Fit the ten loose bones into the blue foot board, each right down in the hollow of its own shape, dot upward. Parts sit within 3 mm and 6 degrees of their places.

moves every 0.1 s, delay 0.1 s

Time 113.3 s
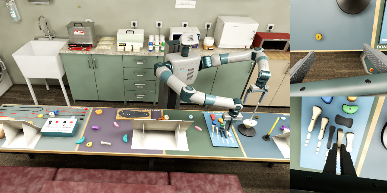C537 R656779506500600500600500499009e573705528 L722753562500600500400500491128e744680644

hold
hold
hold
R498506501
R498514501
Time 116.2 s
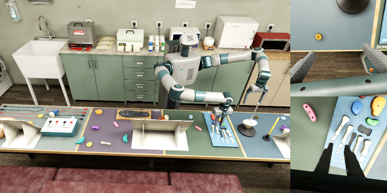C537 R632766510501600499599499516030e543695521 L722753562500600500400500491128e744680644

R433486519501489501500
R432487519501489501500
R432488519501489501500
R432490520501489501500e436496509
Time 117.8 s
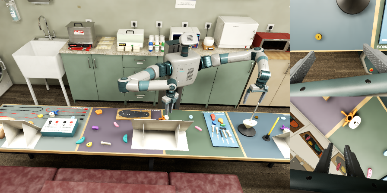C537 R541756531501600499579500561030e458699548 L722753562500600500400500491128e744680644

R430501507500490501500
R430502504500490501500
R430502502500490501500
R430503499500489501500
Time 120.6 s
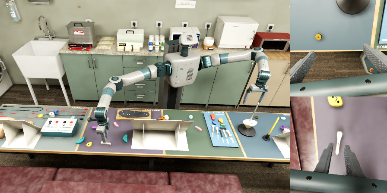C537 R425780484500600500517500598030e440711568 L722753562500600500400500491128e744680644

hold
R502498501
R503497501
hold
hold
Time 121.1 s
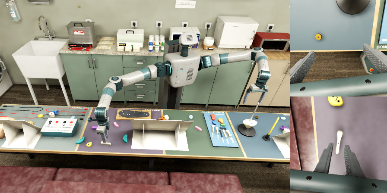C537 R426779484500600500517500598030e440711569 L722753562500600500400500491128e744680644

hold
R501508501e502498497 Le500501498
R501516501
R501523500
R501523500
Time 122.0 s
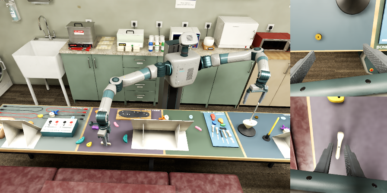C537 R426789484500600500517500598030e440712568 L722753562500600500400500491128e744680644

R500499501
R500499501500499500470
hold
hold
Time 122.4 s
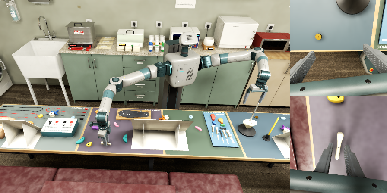C537 R426790484500600500517500599016e441712568 L722753562500600500400500491128e744680644

hold
R501497501
R501491501
R500484501
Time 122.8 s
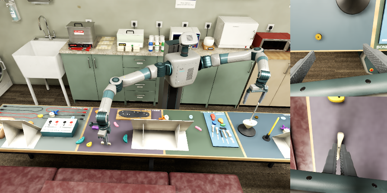C537 R426789484500600500517500599009e440712568 L722753562500600500400500491128e744680644

R500476501
R500472502
R501474501
R501480501
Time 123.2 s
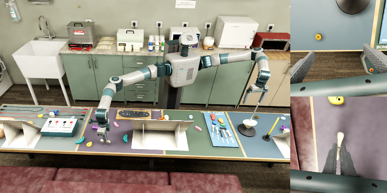C537 R426782484500600500517500599009e440711568 L722753562500600500400500491128e744680644

R501488501
hold
hold
hold
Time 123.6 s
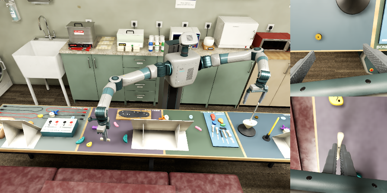C537 R426778484500600500517500599009e440710568 L722753562500600500400500491128e744680644

R506488498
R512477494
R522463487
R530455482
R538451478
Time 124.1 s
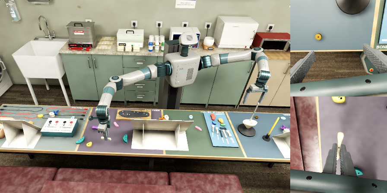C537 R430772482500600500517500599009e441709567 L721753562500600500400500491128e744680644

R543451476
R547454475e526479471
R550457475
R552460475
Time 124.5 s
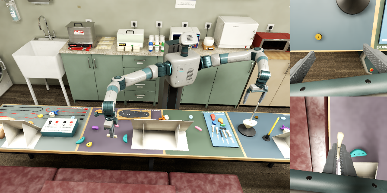C537 R444756474500600500517500599009e448703558 L722753562500600500400500491128e744680644

R555463475
R557466476
R558468477
R560470479
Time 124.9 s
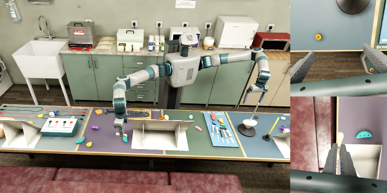C537 R462743465500600500517500599009e459696548 L722753562500600500400500491128e744681644

R561472479
R563475481
R564477482
R565479485
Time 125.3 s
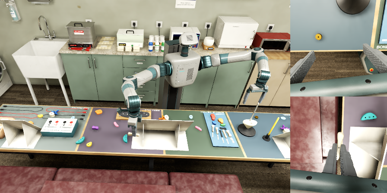C537 R486733456500600500517500599009e476689537 L722753562500600500400500491128e744681644

R566481487
R567483489
R568485491
R568488493
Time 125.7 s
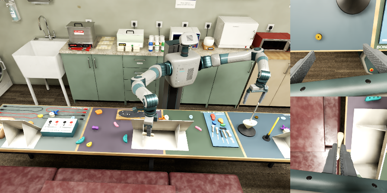C537 R509727452500600500517500599009e491685530 L722753562500600500400500491128e744681644

R569490496
R569492499
R569494501499501499500
R569497504499506499500e543494491
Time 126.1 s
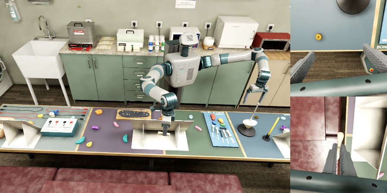C537 R533724450500600500517500599009e506682526 L722753562500600500400500491128e744681644

R569499507500511500500e544495493 Le498497497
R569501510500516500500
R568502513500519499500
R567506515500521499500
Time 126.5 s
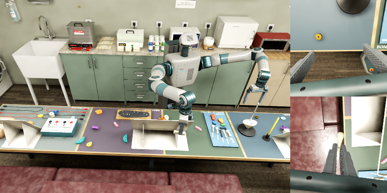C537 R557724452499600500530500595009e519681524 L722753562500600500400500491128e744680644

R566508518500521499500
R565510521500521500500
R564512523500521500500
R563514525500521499500
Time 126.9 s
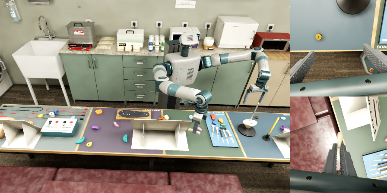C537 R578726458500600500550500586009e528682523 L722753562500600500400500491128e744680644

R562516527500521499500
R559519529500521499500
R558521531500522499500
R556523533500522499500
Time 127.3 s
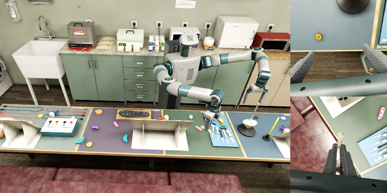C537 R602733468500600500573500569009e540685523 L722753562500600500400500491128e744680644

R554525535500521499500
R552528536500521500500
R550530537500521500500
R548533537500521499500
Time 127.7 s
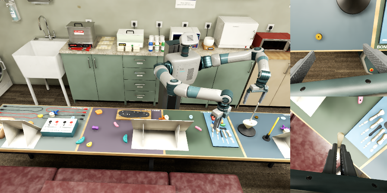C537 R619741478500600500586500550009e547687523 L722753562500600500400500491128e744680644

R544536538500521499500
R541539538500521499500
R539542538500521499500
R535546537500521499500
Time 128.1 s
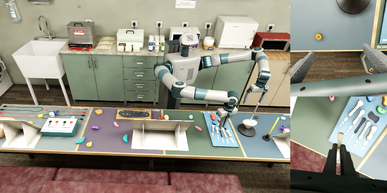C537 R637755493500600500597500524009e558695524 L722753562500600500400500491128e744680644

R530548535500521500500
R523547530500519500500e520524503
R516542525500516499500e515520502
R509531517500512499500
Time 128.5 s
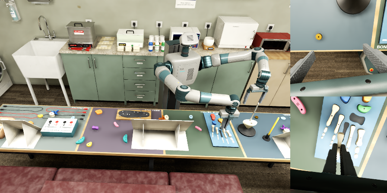C537 R647772504499600499600501500009e565702525 L722753562500600500400500491128e744679644

R504521511500508499500
R501510505
hold
hold
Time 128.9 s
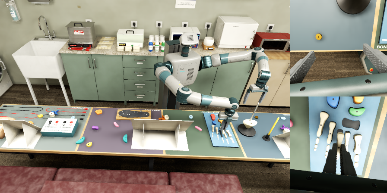C537 R649779508500600499600500491009e566705525 L722753562500600500400500491128e744680644

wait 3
R498499501
R497499501
hold
hold
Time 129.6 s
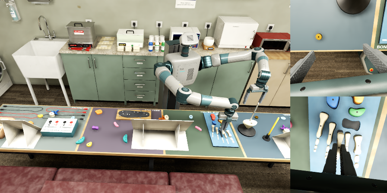C537 R649779508500600499600500491009e565705525 L722753562500600500400500491128e744680644

R498499500
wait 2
R499506501
R499513501
R499518501
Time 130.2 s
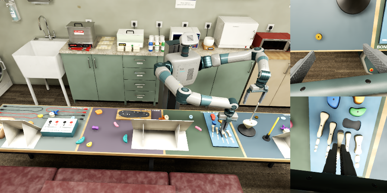C537 R649781508500600499600500491009e565706525 L722753562500600500400500491128e744680644

R499518501
R499515501500500500500
R499511501
R499507501
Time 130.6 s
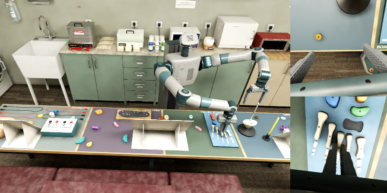C537 R649787508500600500600500491009e566710525 L722754562500600500400500491128e744680644

R499504501
hold
hold
R499501500500500500514
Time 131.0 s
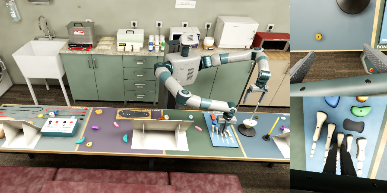C537 R649788508500600500600500491009e566710525 L722753562500600500400500491128e744680644

R499501500500500500505
hold
R499500500
R499498501
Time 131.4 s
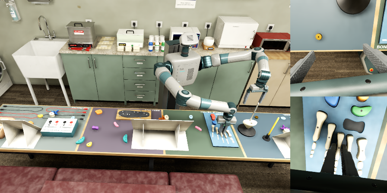C537 R649789508500600500600500491014e566711525 L722754562500600500400500491128e744680644

R498493501
R498489501
R499482501
R497477502500500500519
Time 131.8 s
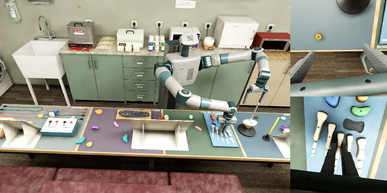C537 R649787508500600500600500491014e565710525 L722753562500600500400500491128e744680644

R484476505
R466478509500500500528
R449483513
R438487515501500500519
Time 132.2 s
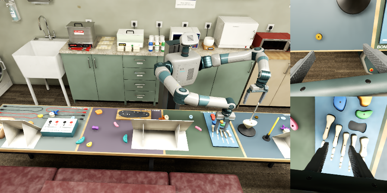C537 R640779510500600499600500491053e555704522 L722754562500600500400500491128e744680644

R432490517
R430491517
R429493518
R429494517
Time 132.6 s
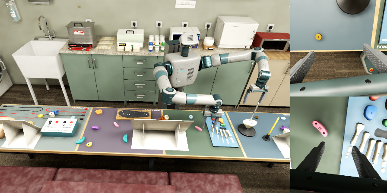C537 R617776515500600499600500491072e531702519 L722753562500600500400500491128e744680644

R429495516
R429495516
R429496515e432496514
R429497515
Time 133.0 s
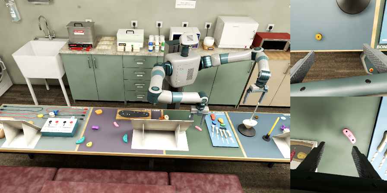C537 R593774520501600499600499491072e507701522 L722753562500600500400500491128e744680644

R428497514
R428497513
R428498512
R428498512
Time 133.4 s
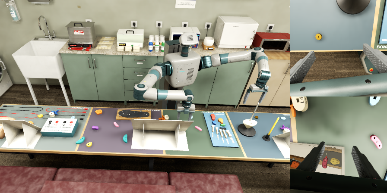C537 R568773524501600500600499491072e483701530 L722753562500600500400500491128e744680644

R428498511
R429498511e438506544
R429499510e439507549
R429499509e444507552
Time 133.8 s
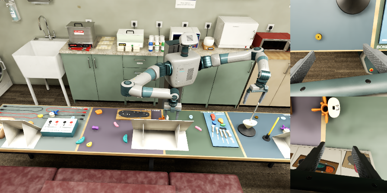C537 R547773527501600500600499491072e465703541 L722753562500600500400500491128e744680644

R429499508e446510556
R429499508e453511557
R429500507
R429500506
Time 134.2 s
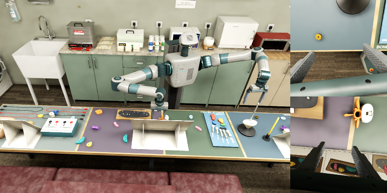C537 R519773530501600500600499491072e442707566 L722753562500600500400500491128e744680644

R429500505
R428500504
R429501503
R429501502
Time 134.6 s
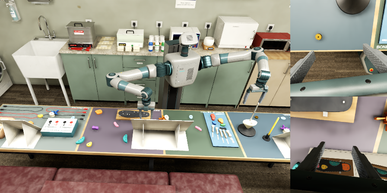C537 R494773530501600500600499491072e431712587 L722753562500600500400500491128e744680644

R429501501e487512546
R429501500
R429502499
R429502499
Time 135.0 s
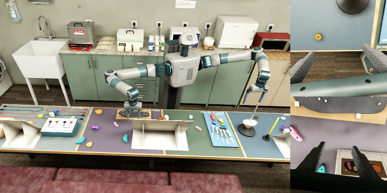C537 R473774530501600501600499491072e427715599 L722753562500600500400500491128e744680644

R429502498
R429502497499500501500e497504520
R429503495e498504514
R430504494e499503508
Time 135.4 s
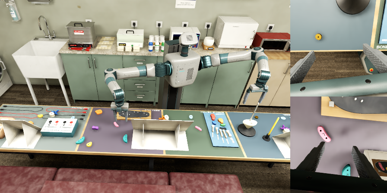C537 R448775529501600500600499491072e425716609 L722753562500600500400500491128e744680644

R430504494e500502501
R430504493e501501495
R430505493
R431505493
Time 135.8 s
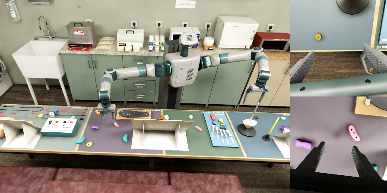C537 R420777526501600500600499491072e425717610 L722753562500600500400500491128e744679644

R438506495
R447505496
R462503498
R475502499
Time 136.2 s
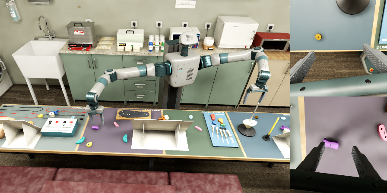C537 R401780524501600500600499491072e425715606 L721753562500600500400500491128e744679644

R488500499
hold
hold
hold
